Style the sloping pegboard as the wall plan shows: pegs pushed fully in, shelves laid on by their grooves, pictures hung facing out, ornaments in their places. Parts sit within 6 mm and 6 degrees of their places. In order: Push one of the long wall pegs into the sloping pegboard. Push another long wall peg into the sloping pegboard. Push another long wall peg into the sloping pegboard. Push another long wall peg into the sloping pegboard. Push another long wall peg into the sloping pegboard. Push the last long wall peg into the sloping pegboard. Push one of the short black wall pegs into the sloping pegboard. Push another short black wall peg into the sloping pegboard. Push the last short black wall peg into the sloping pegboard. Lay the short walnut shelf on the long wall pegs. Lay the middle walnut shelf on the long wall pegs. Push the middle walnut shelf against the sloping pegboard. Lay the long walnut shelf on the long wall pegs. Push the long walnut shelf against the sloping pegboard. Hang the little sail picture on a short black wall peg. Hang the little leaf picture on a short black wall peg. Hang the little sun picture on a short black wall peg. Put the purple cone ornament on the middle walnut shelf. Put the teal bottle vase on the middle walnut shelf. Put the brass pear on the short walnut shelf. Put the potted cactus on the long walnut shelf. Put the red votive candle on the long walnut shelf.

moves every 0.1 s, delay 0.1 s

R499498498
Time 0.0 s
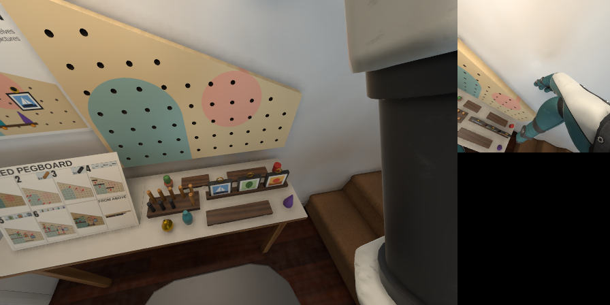C546 R501469350500600500481500598096t515488623i521606624m504606625r487607622l472604602e517484282 E489543

E510496
E533488
E558479
E569475
E558479
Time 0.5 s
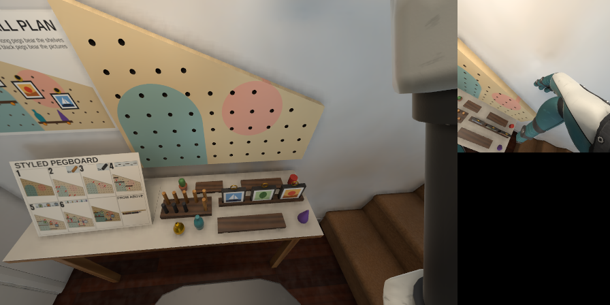C541 R529470345500600500504500600096t515488623i521606624m504606625r487607622l472604602e528486274 E502538

hold
hold
hold
hold
R498499499
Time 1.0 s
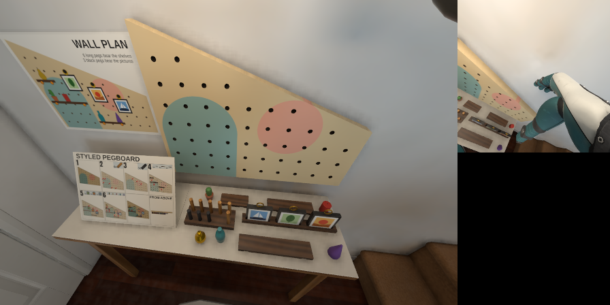C540 R538471341500600500513500599096t515488623i521606624m504606625r487607622l472604602e532486271 E507536

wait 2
B499502501
B497506503
B493513506
B490521510
B487527514
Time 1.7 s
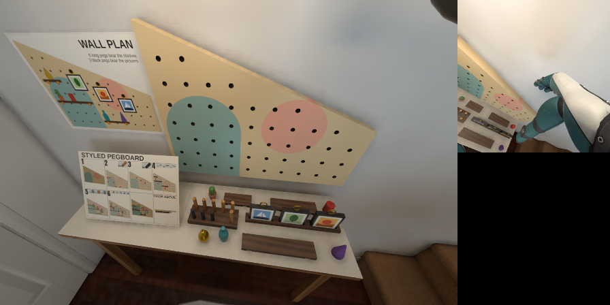C540 R537471341500600500513500599096t515488623i521606624m504606625r487607622l472604602e532486271 E507536

B483533517
B480538519
B478542521
B476546523
B475548524
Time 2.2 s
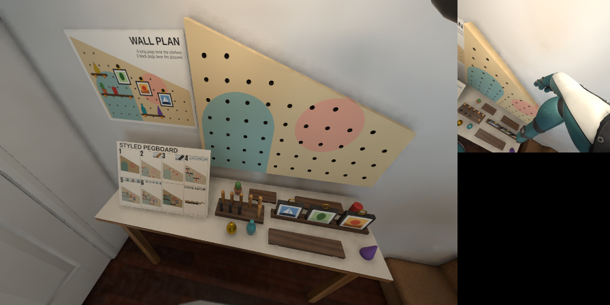C540 R538471341500600500513500599096t515488623i521606624m504606625r487607622l472604602e535486272 E507536

B474550525
B474550525
B475550524
B475549524
B476546523
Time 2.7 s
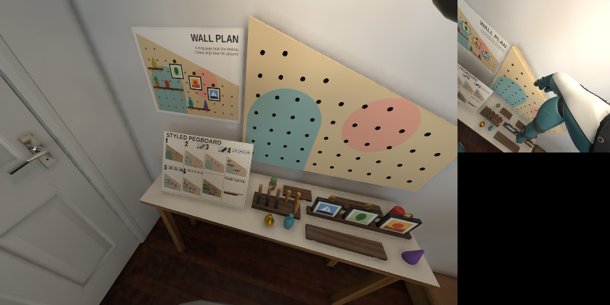C540 R539471341500600500513500599096t515488623i521606624m504606625r487607622l472604602e532486271 E507536

B478541521
B481538519
B483533516
B487526513
B490520510
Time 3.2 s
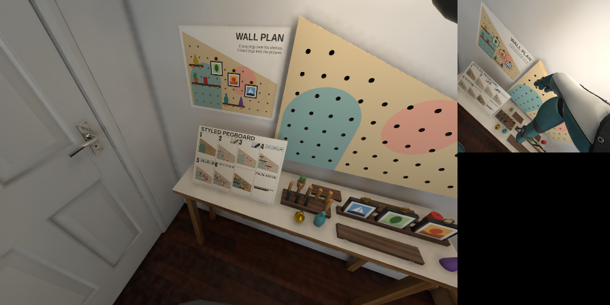C540 R539471341500600500513500599096t515488623i521606624m504606625r487607622l472604602e535487272 E507536

B494513507
B497506503
hold
hold
hold
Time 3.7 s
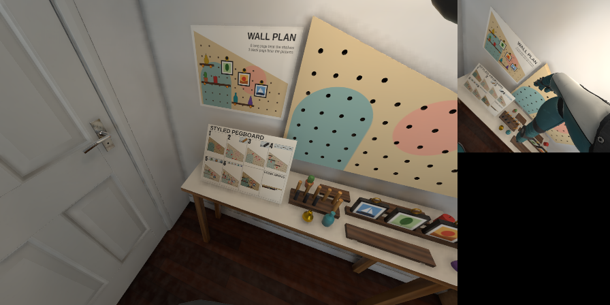C540 R539471341500600500513500599096t515488623i521606624m504606625r487607622l472604602e532486271 E507536

hold
hold
hold
hold
hold
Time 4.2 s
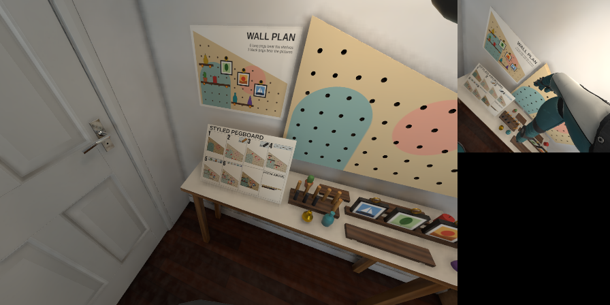C540 R538471341500600500513500599096t515488623i521606624m504606625r487607622l472604602e532486271 E507536

R499499499
R498503500e500505502
R498511501e500513503
R498521502499500500500e501521505
R499529505498500500500e501526508
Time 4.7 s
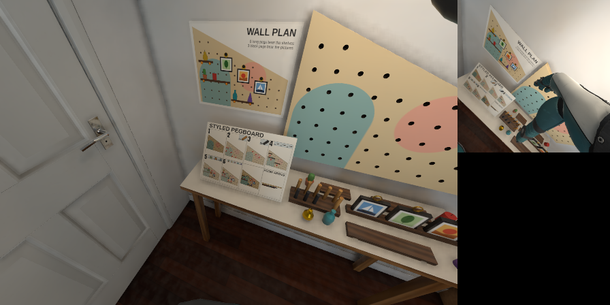C540 R538472341500600499513501599096t515488623i521606624m504606625r487607622l472604602e532486271 E507536

R499526502e498507479
R499523501e498504478
R499515497e500512494
R498508500500500500500e501512505
Re501502503
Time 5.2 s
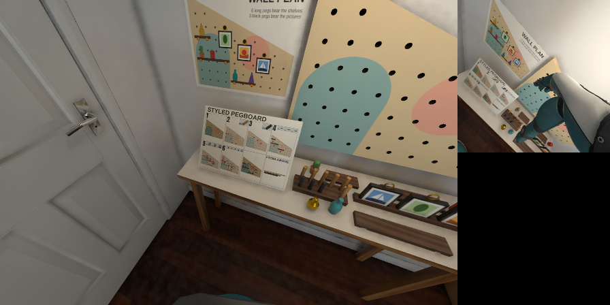C543 R538471338500600498513503599096t515488623i521606624m504606625r487607622l472604602e531482263 E507536

hold
hold
hold
E497499
E480496
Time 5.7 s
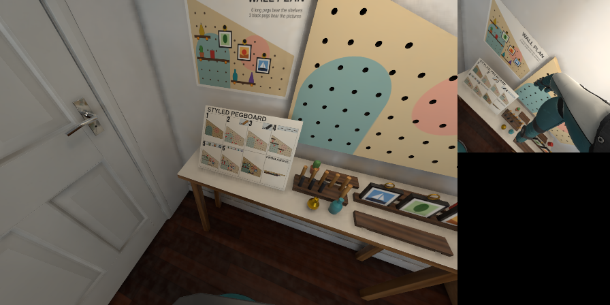C543 R537472338500600497512503599096t515488623i521606624m504606625r487607622l472604602e531482263 E507536

E451489
E417482
E390476
E376473
E378474
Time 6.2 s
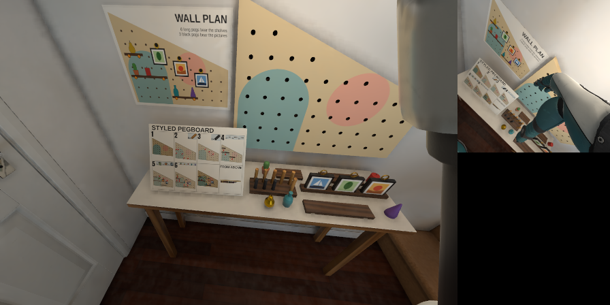C537 R488474344501600497470503595096t515488623i521606624m504606625r487607622l472604602e513484273 E482531

E396478
E428485
hold
hold
hold
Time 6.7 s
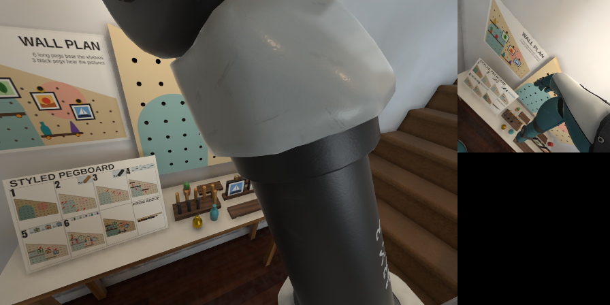C531 R445477331502600498437503578096t515488623i521606624m504606625r487607622l472604602e495486274 E461526

hold
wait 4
Ri501500500r500489501l500498501
Ri502500500m501500500r500458494l502476507
Ri502500500m502500500r502437467l506446496
Rm502500500r503450448l507439468
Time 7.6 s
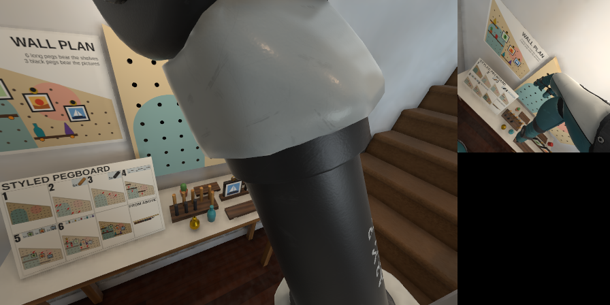C531 R445477331502600498437503577096t515488623i523605624m505606625r488562613l474576609e495486274 E460526

Rl505462455
Rl501489465
Rl500500486
Rr500501495l501500495
R499499499l501501497
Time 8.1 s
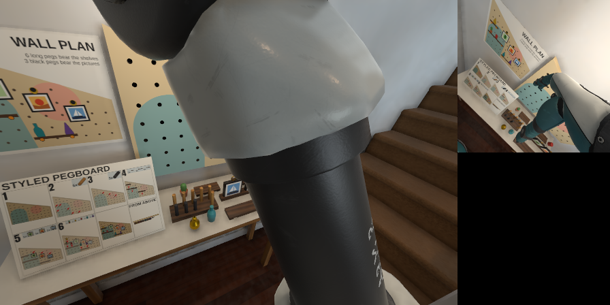C531 R445477331502600498437503577096t515488623i523606624m506606625r490540569l479538562e495486274 E460526

R497503503500498500500l500501497
R493511510499496500500r500500499l500501499
R489519518498494499500
R485527526497492499500
R482535531497491499500e485525533
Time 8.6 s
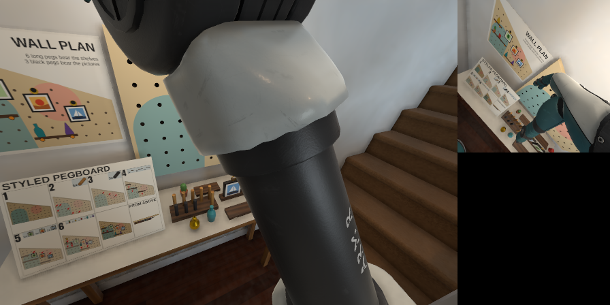C531 R440485339503600495430505571096t515488623i523606624m506606625r490540566l479539560e492491282 E460526

R481540534497490500500e486528534
R482545534497489500500e487530534
R485547532497490500500e487532533
R486549530497491500500e489535531
R489546527498492501500e490533528
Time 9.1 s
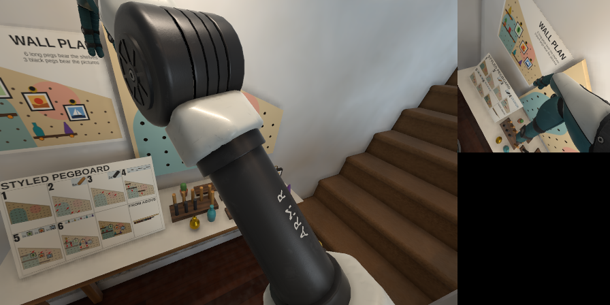C531 R431512359505599489417510555096t515488623i523606624m506606625r490540566l479539560e485507298 E460526

R492541522498493501500e494530522
R495534516499494500500e496525517
R497523510499496500500
R498512504500498501500
R500504499
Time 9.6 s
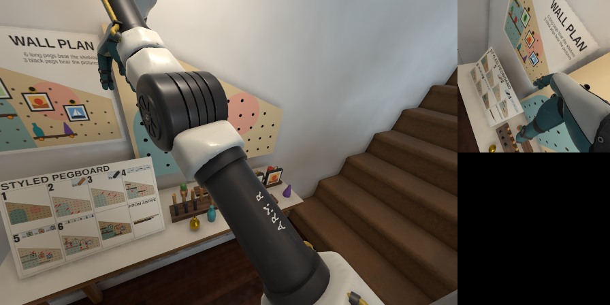C531 R429526366505599488413511548096t515488623i523606624m506606625r490540566l479539560e483519306 E460526

R500501498500500500500
hold
R501498497
hold
Rt500501500i500499500m500499500
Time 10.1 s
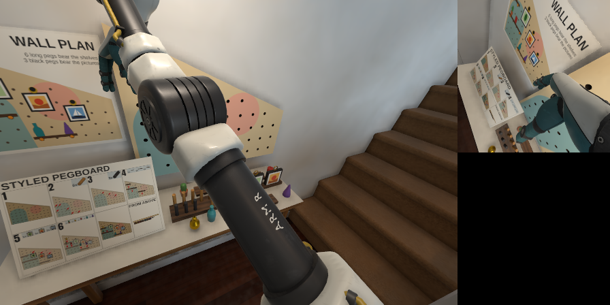C531 R429526366505599487413511548096t515488623i523606624m506606625r490540566l479539560e483519306 E460526

R501506501t500512501i500485501m500488500
R503517507499500500500
R505531513t500514501i501487500m500488500
R508542518499500500500t500511500i501489500m500488500
R511551519499500501500t500512500i500488500m500488500
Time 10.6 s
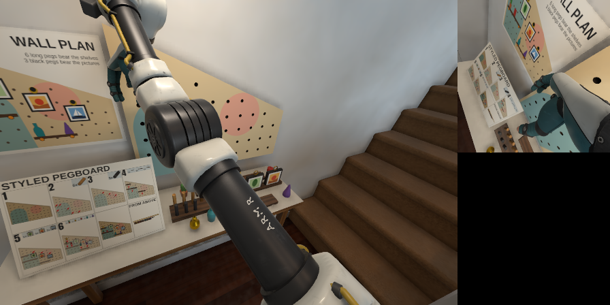C531 R431539372505599486413511548069t515504625i524587625m506590625r490540566l479539560e481534313 E460526

R514554517499501502500t500512500i500488500m500488500
R516557515t500511500i500488500m500488500
R517558512500501501500t500510500i500488500m500488500
R519558509501500502500t500509500i500495500m500489500
R520558506501500502500t500508500i500496500m500495500
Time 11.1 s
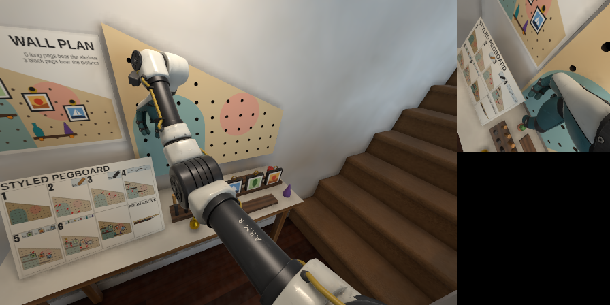C531 R439570381502599486413508549034t515521625i524569625m506571625r490540566l479539560e486567319 E460526

R521559504502499501500t500503500m500496500
R520559502503498501500i500499500m500499500
R519560499504497500500t500506499i499496499m500495499r500500499l500500499
R516561495504496500500t500501500i500499500m500499500r500499500
R511559492504494500500t500501500
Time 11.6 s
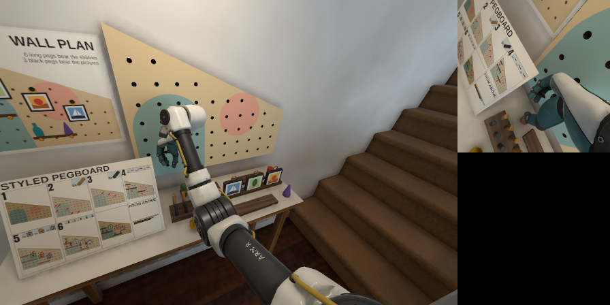C531 R450607381501600493411504545024t515527624i524566625m506566625r490540566l479539559e499597316 E460526

R505555490505493500500i500502500
R500547489505493501500i500501500l500500501
R497534490504494501500r500501500
R497519493503496501500
R498507496
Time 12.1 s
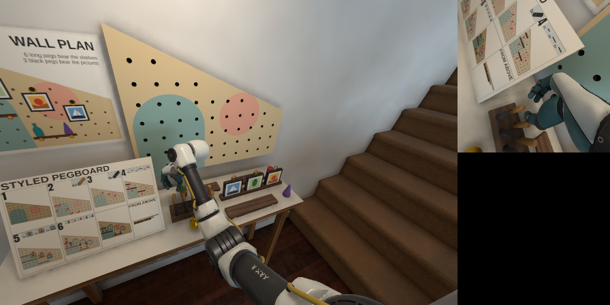C531 R450626378500600500407500536026t515526624i524567625m506567625r490540566l479539560e505611308 E460526

R500500498501499500500
hold
R500498499
R499502499
R499510500
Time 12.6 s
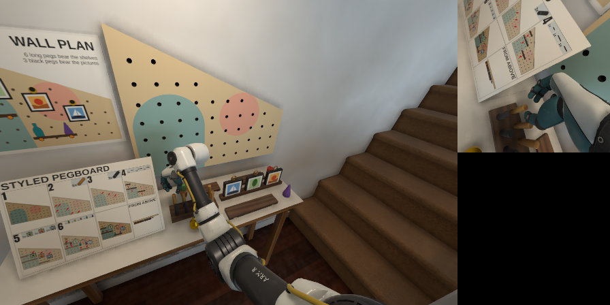C531 R450627378500600500406500535026t515526624i524567625m506567625r490540566l479539560e505612307 E460526

R500516500
R500518500
R500518499500500500500
R500516499
R500511499
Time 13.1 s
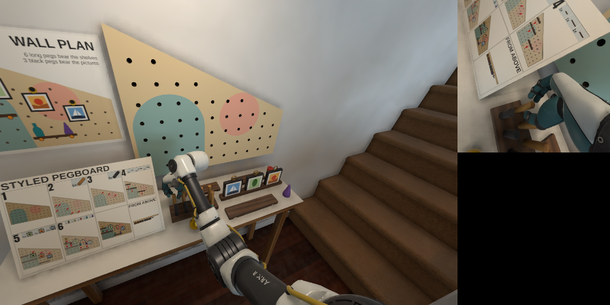C531 R450638378500600500406500535026t515526624i524567625m506567625r490540566l479539560e507614305 E460526

R500504498
hold
hold
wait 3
R500496498
hold
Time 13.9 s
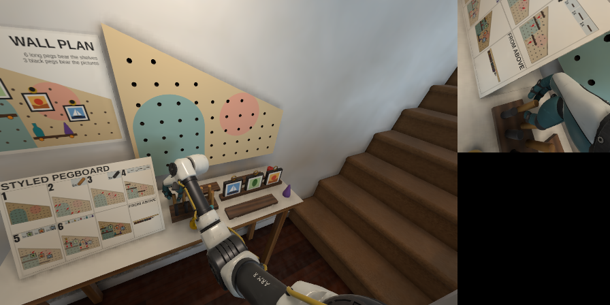C531 R450638378500600500406500535026t515526624i524567625m506567625r490540566l479539560e507615305 E460526

R499497498
hold
hold
Rt500503500i500498500m500497500
Rt500505500i500495500m500495500
Rt500505500m500495500
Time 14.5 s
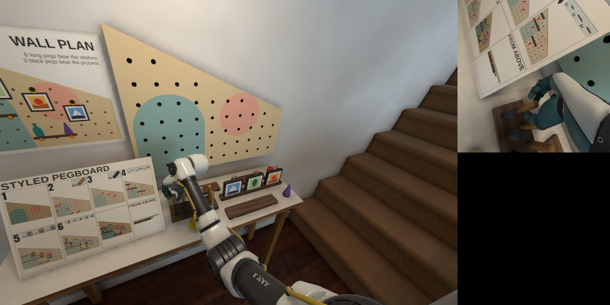C531 R449638378500600500406500535023t515528624i524566625m506565625r490540566l479539560e507615305 E460526

Rt500505500i500495500m500495500
Rt500504500i500495500m500495500
Rt500504500i500495500m500495500
Rt500504500i500495500
Rt500504499i500498499m500498499l500500499
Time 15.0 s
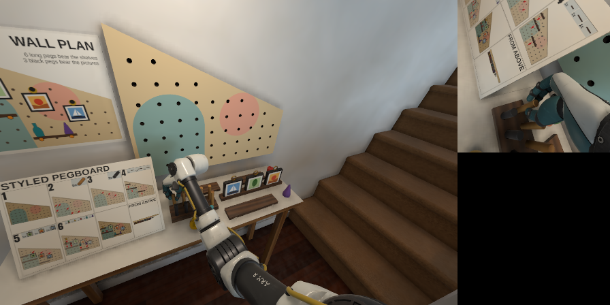C531 R449638378500600500406500535009t515534625i524559626m506558626r490540566l479539560e507615305 E460526

Rt501512496i499496498m500495497r500500497l500500498
Rt502518493i498493497m500492496l501500497
Rt502518493i498492497m500491496r500500497
R500490499t501518493i498490496m499490495r500500497l501501497
R500480498
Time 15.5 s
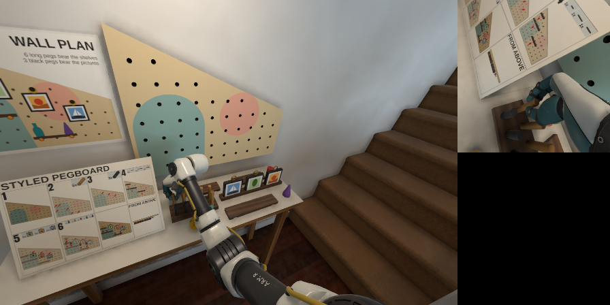C531 R450638378500600500406500535006t516537624i524558625m507557625r490540563l479539557e507615305 E460526

R501471498504499501500r500500497l500500498
R502467499509497503500i498490497m500491496r500500497l500500498
R502460497515496505500
R500455495521494507500r500501497l500501498
R498452492524493508500
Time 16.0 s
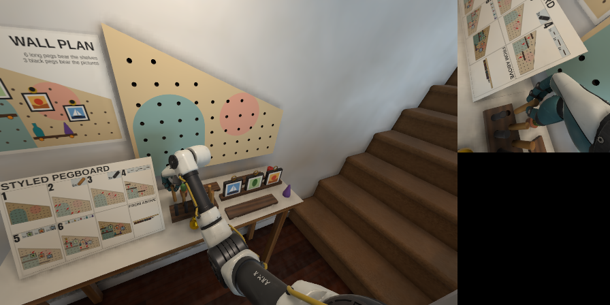C531 R450621378494598517405489530005t515537624i524558625m506557625r491540559l479540553e508616304 E460526

R496451491525493509500
R495452490525493509500r499501499l500501499
R494452490525493509500
R493451490525494509500
R492450490525495509500i498490496r500501499l500501499
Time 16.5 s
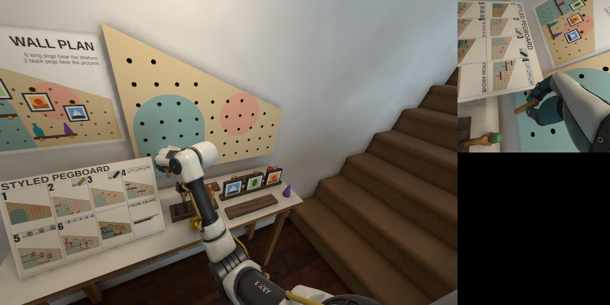C531 R447594376474578557407465506005t515537624i524558625m506557625r490542557l478541552e508620300 E460526

R489448490526496509500
R487447492526496509500
R485447493526497510500
R483446494526498511500
R483450495524500511500
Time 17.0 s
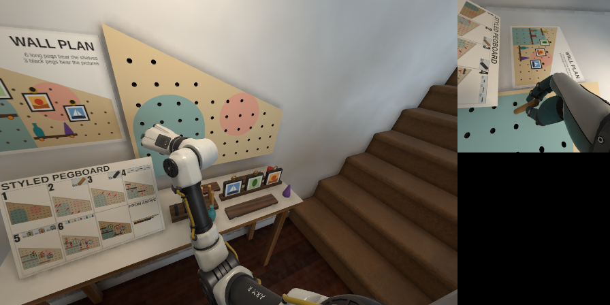C531 R438562373459533585415452477005t515537624i524558625m506557625r490543556l478542551e499619295 E460526

R484456496523501510500
R488469498519501508500
R492482499514502506500
R496493500508501503500
hold
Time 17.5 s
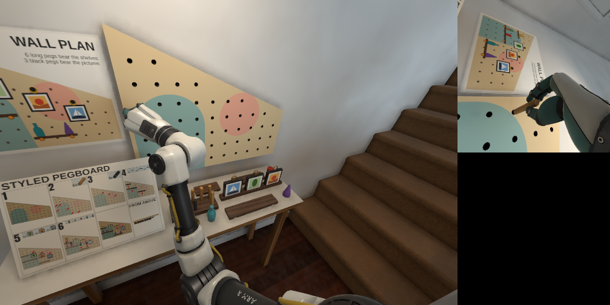C531 R433547373459502591421450465005t515537624i524558625m506557625r490543556l478542551e493617292 E460526

hold
hold
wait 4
R499498498
hold
hold
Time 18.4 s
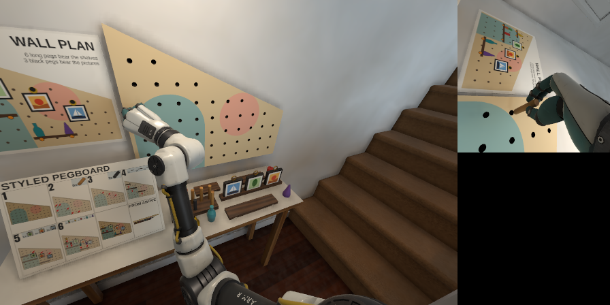C531 R433547373458500591421450464005t515537624i524558625m506557625r490543556l478542551e493617292 E460526

hold
R498499505501499501500
R496500512502497501500
R495500515
R495499514501498501500
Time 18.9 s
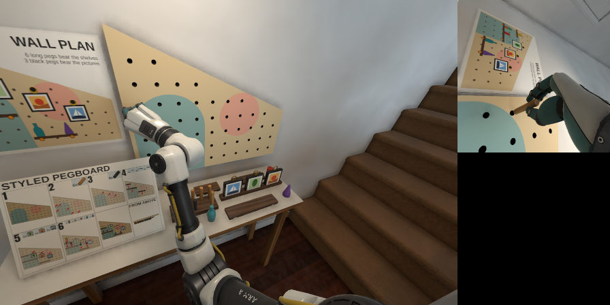C531 R431548377456499590422450461005t515537624i524558625m506557625r490543556l478542551e496616296 E460526

R495498510
R496498507
R496499506
R497498505
R498498503
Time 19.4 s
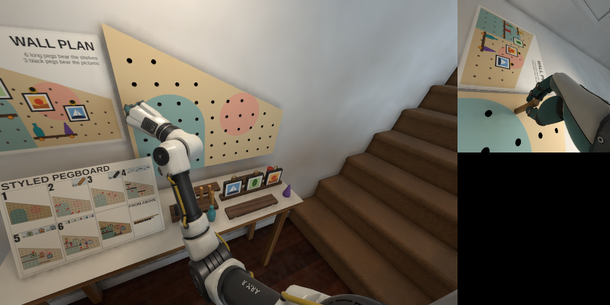C531 R429548382455498589423450460005t515537624i524558625m506557625r490543556l478542551e497614300 E460526

hold
hold
hold
R498498503
R495498508
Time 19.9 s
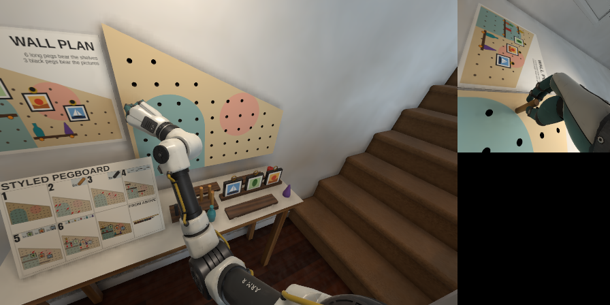C531 R429548384455498589423450460005t515537624i524558625m506557625r490543556l478542551e497613301 E460526

R494499511
R495499510
hold
R499498500
hold
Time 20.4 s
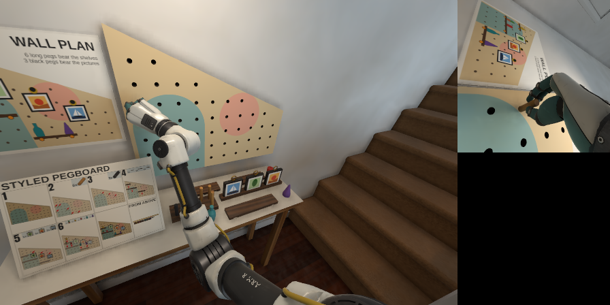C531 R427548388455498589423450460005t515537624i524558625m506557625r490543556l478542551e496611303 E460526

hold
Rt500513496i498492497m500493497
Rt500504499i499497499m500498499
Rt500499500i500501500m500501500
Rt500497500i500503500m500503500
Rt500496500i500505500m500505500
Rt500491500i500509500m500511500r500500503l501498503
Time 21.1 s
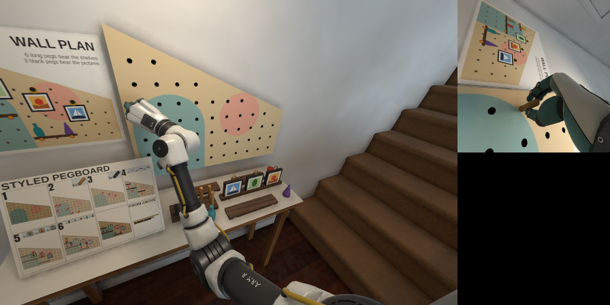C531 R427548388455498589423450460014t515532624i524562625m506561625r490543556l478542551e496611303 E460526

Rt500493500i500507500m500509500r500499504l501497504
Ri500504500m500505500r500498507l500499503
Rr500499504l500499502
Rm500499500r500500503l500500502
R501498497r500500502
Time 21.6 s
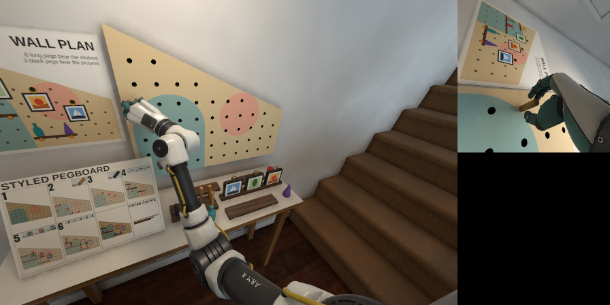C531 R427548388455498589423450460026t515526624i524567625m506568625r490541563l478540555e496611303 E460526

R504498489r500500502l500500502
R509498480r500500502
R511498474r500500502l500500502
R511498474498500500500
R511503480491499498500r500499501
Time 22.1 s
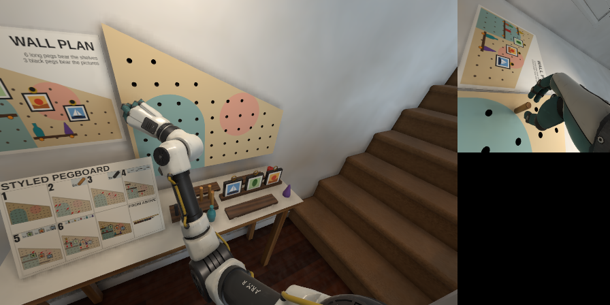C531 R431548379455499589423449461026t515526624i524567625m506567625r490541566l478540558e497616298 E460526

R510510489484499495500l501500501
R511521497479500492500
R513532503476501491500
R514538507475502490500l500499501
R514541508475503490500
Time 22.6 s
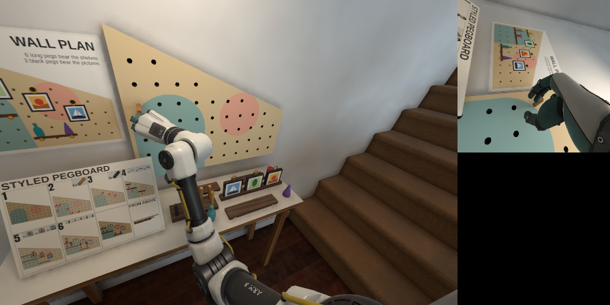C531 R438564378458539582416449481026t515526624i524567625m506567625r490540566l479539559e501616300 E460526

R514542508476504490500
R514544508475504490500
R515544507475504490500
R516544507476505490500
R517546506475505490500
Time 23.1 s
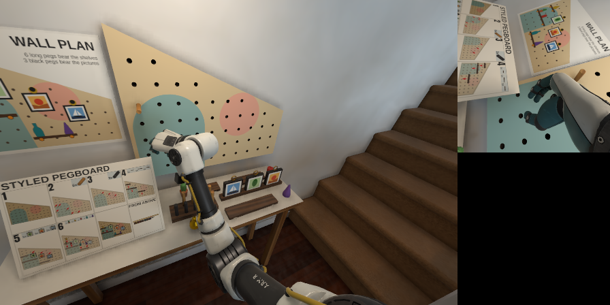C531 R446590382474578558408463509026t515526624i524567625m506567625r490540566l479539560e508616305 E460526

R517545504475505490500
R517545503475505490500
R516544502476505490500
R515543501477506491500
R513539500479505493500
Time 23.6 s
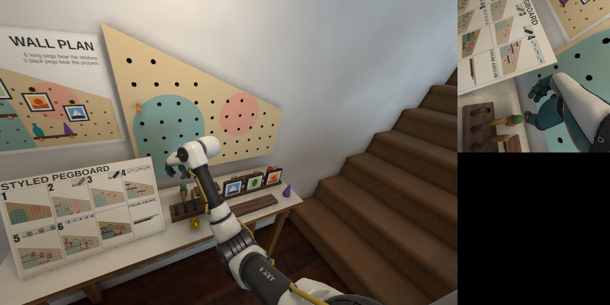C531 R456616383494598518405489530026t515526624i524567625m506567625r490540566l479539560e513613310 E460526

R508530499484504495500
R504520499489503496500
R501509498
hold
R500498498500500500500
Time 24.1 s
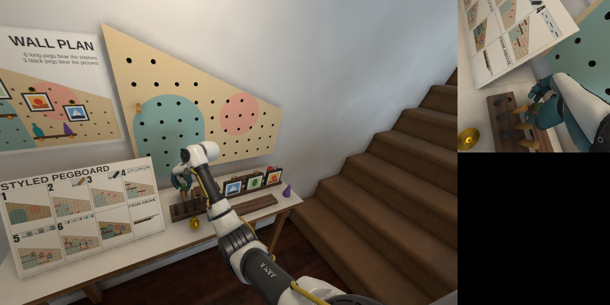C531 R459626382500600500406500535026t515526624i524567625m506567625r490540566l479539560e513612311 E460526

hold
R500499499
R500506500
R500514501
R499518500500501500500
R499518499
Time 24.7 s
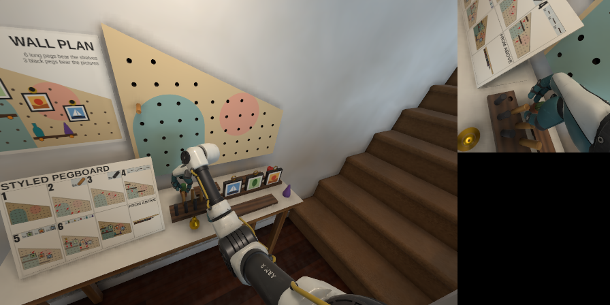C531 R459632382500600499407500536026t515526624i524567625m506567625r490540566l479539560e514613310 E460526

R500517498
R500514498
R500507499
R500501499
hold
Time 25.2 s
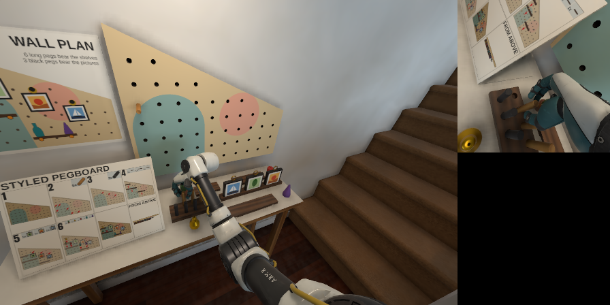C531 R459638382500600500407500536026t515526624i524567625m506567625r490540566l479539560e514615308 E460526

hold
Rt500504500i500495500m500496500
hold
Rt500504500i500495500m500496500
Rt500504500i500495500m500496500
Ri500495500m500496500
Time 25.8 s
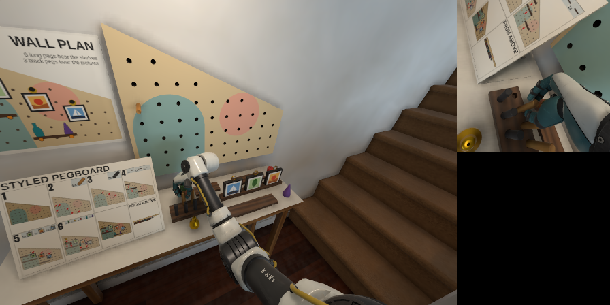C531 R459638382500600500407500536016t515531624i524561625m506562625r490540566l479539560e514615308 E460526

Rt500503500i500495500m500495500
Rt500503500i500496500m500495500
Rt500504500
Rt500504499i499497499m500499499r500500499l500500499
Rt501509497i499495498m500498498r500500497l501500497
